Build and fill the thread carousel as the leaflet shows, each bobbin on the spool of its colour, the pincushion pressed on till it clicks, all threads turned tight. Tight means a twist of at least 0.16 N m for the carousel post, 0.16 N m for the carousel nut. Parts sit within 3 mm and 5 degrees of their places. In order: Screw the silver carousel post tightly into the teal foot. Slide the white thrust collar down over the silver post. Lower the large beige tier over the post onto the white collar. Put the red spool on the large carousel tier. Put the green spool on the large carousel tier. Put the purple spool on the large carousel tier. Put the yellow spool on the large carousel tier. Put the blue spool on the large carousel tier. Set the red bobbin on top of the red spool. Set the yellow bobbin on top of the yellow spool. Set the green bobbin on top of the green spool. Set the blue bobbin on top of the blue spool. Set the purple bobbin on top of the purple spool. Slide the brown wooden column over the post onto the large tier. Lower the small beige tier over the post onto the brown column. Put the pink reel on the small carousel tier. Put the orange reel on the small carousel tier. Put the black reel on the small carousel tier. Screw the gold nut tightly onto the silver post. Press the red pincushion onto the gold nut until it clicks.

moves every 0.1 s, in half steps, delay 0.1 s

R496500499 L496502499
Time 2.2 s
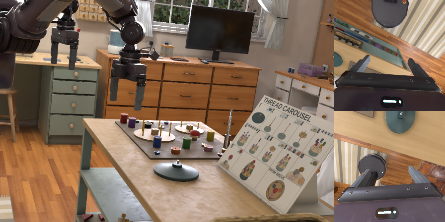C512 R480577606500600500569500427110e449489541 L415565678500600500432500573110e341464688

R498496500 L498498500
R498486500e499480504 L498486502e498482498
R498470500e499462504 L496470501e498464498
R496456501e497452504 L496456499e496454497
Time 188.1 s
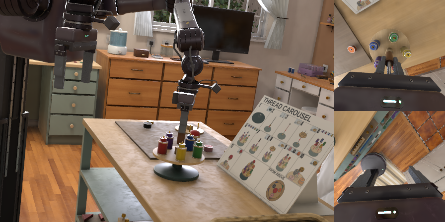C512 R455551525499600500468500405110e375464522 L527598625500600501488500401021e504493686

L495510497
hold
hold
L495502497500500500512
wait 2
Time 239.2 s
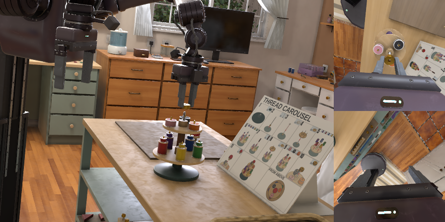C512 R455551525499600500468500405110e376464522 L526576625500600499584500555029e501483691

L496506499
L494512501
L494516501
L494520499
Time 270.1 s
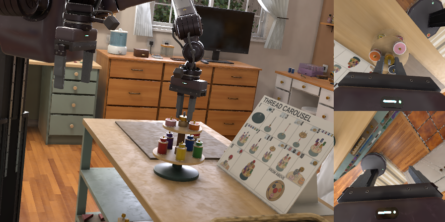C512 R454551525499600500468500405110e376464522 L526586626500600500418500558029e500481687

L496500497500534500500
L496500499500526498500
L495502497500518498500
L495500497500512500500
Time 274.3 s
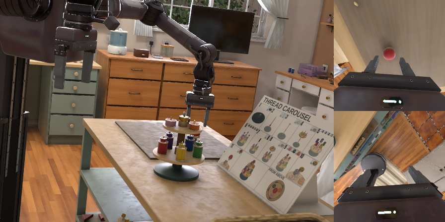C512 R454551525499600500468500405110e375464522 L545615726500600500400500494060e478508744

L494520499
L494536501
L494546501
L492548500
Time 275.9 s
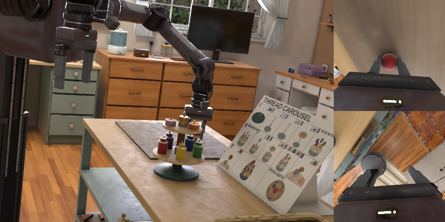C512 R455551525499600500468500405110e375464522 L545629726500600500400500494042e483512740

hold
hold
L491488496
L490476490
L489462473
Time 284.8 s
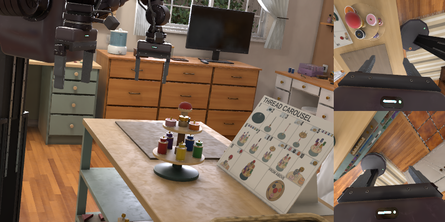C512 R455551525499600500468500405110e376464522 L496563647500600500400500494080e488471716

L495500495
hold
hold
hold
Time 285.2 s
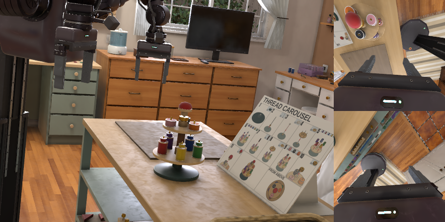C512 R454551525499600500468500405110e376464522 L496563647500600500400500494080e488471715

done
